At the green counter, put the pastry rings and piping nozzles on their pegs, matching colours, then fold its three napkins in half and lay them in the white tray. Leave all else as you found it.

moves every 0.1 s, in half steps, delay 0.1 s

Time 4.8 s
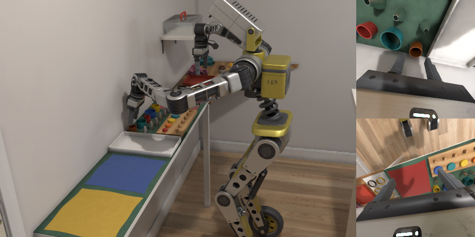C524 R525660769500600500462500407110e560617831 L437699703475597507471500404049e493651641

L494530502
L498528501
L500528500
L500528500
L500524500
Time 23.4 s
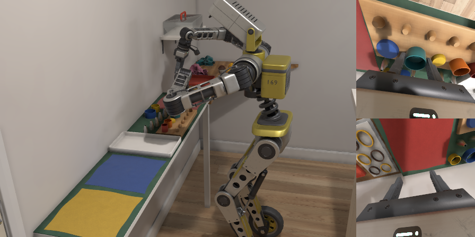C524 R493670808475596508471500404071e569628840 L488704734474596508471500404052e490660659

hold
L500502500500500500510
L500502500500500500506
L500500500
hold
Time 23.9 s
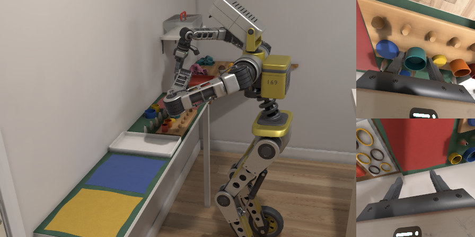C524 R493670809474596508471500404071e569628840 L488705734474596508471500404058e490660659

hold
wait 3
L500486500
L499470503
L496456508
L490452514
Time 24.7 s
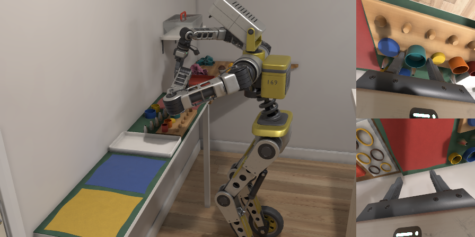C524 R493670809474596508471500404071e569628840 L488702734474596508471500404058e490659659

L473468534e489476533
L458486553
L447496565
L445500570
L443502573
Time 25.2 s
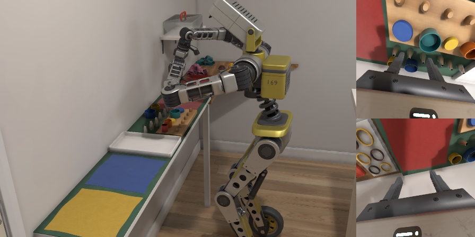C524 R493670809475596508471500404071e569628840 L479694745475596507472500404058e488654670

L443502573
L445502570
L449504564
L459512551
L472522536
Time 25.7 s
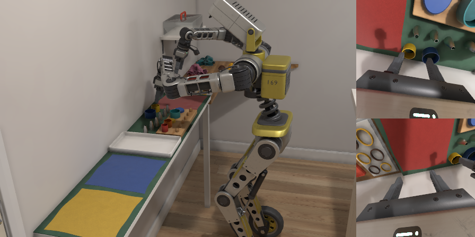C524 R493670809474596508471500404071e569628840 L465695764475597507472500404058e489652689

L483534520
L494540506
L498542501e502514499
L500542500
L500536500
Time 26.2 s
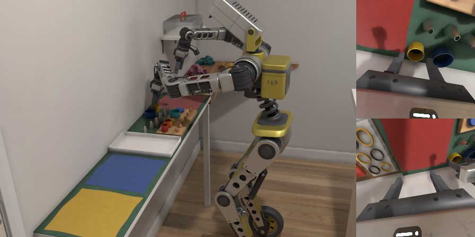C524 R493670809474596508471500404071e569628840 L461704769474596508471500404058e492654694

L500528500
L500516500
L500506500
hold
hold
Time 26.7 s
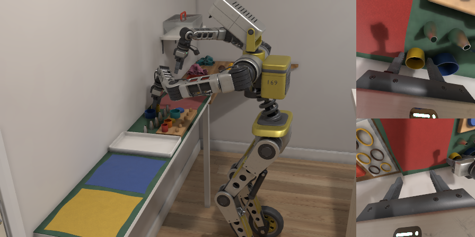C524 R493670809474596508471500404071e569628840 L461710769474596508471500404058e492657694

L500500500500500500495
hold
L500500500500500500495
hold
L500500500500500500495
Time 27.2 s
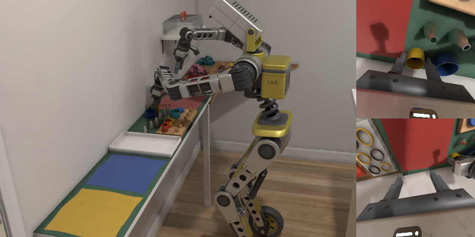C524 R493670809474596508471500404071e569628840 L461710769474596508471500404048e492657694

hold
L498500501500500500495
hold
L500498500
hold
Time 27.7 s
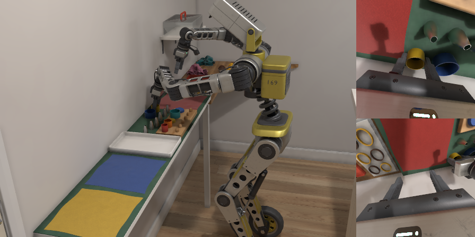C524 R493670809474596508471500404071e569628840 L461710769474596508471500404045e492657694

hold
hold
L500486500
L500470500
L500454500
L501446497
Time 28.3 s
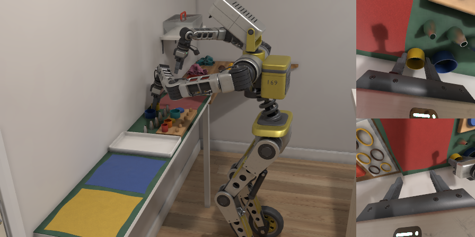C524 R493670809474596508471500404071e569628840 L461706769474596508471500404045e492656694

L504442492
L507448483
L519466460e486488456
L528484437e483496434
L536496421
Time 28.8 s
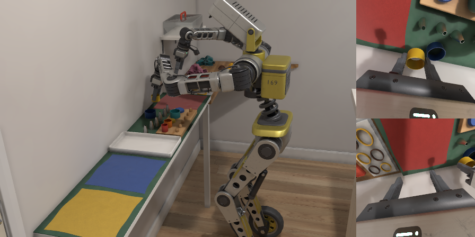C524 R493670809474596508471500404071e569628840 L463693764474596508471500404045e489650689

L539502416
L540502414
L540502414
L539502412
L540502414
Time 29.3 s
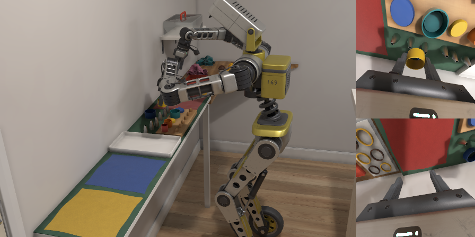C524 R493670809474596508471500404071e569628840 L473692742474596508471500404045e487653666

L539502418
L533502426
L526510442
L518518459
L512528477e511504475
